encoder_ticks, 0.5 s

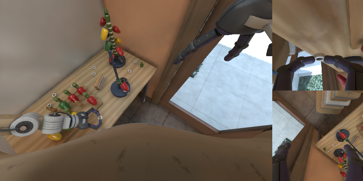R joints 143 32 -87 131 -83 44 101, 267 -200 1235, 15 0 -99, -3 100 0, 126, tips 0 -75 146, 0 74 147. L joints 52 64 -120 123 0 -22 -49, 208 204 828, 21 -55 -81, 93 36 0, 18, tips 0 21 130, 0 -13 131. Torso joints 587. Base. Camera 78 -2 1436, 45 -3 -89, -6 -100 0
3670,2417,1055,3542,1101,2552,3193,126,0,-75,146,0,74,147,2638,2780,678,3452,2044,1800,1488,18,0,21,130,0,-13,131,587,0,0,2048

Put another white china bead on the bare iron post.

3671,2418,1055,3542,1101,2553,3193,126,0,-74,146,0,74,147,2906,2761,769,3589,1729,1757,1862,3,0,9,124,0,6,119,587,0,0,2048
